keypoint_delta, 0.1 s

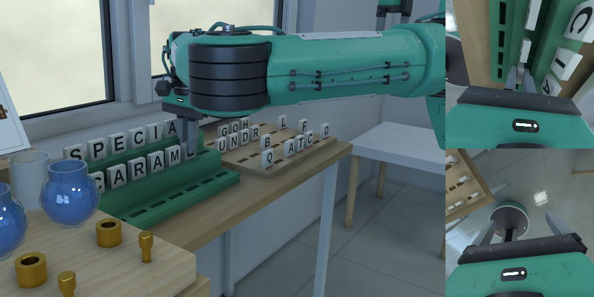R 499 103 1350, 0 100 0, 78 0 63, 110. L -70 308 925, 0 100 0, -79 0 61, 14. Base. Camera 369, 1 32 95, 100 -2 0

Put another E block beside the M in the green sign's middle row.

R500500500 L500500500496500504506500497 B500500500
